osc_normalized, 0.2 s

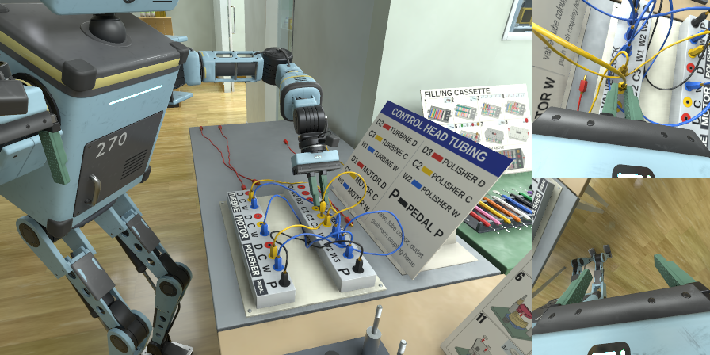R 299 -382 311, 0 0 -100, 0 -100 0, 110. L 571 122 78, 33 -46 -82, -82 -57 0, 13. Base. Camera 707 -600 525, -32 82 -47, 93 37 1

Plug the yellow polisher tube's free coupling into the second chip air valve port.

[0.000, 0.000, 0.000, 0.000, 0.000, 0.000, -1.00, -0.004, -0.001, -0.044, 0.000, 0.000, 0.000, 0.99, 0.000, 0.000, 0.000]
